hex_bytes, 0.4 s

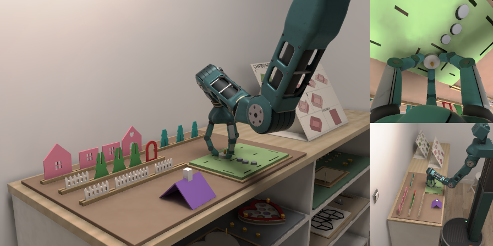R 123 352 1098, 2 100 -8, -68 -5 -74, 38, tips 0 -26 153, 24 14 153, -23 14 153. Base. Camera 1193, 0 23 97, 100 1 0

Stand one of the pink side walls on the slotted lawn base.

800800800800800800AD08007C480182681A8007D181E800800800800
